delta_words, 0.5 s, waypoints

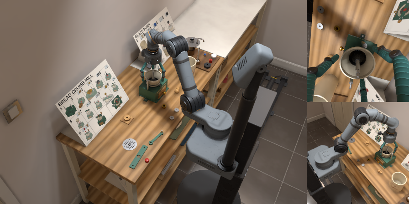R -2 1289 1388, 0 100 1, -88 0 -48, 120. Base. Camera 1423, 0 74 67, 100 0 0

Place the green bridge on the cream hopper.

R left 2 up 56 near 15 ccw 1 B500500500
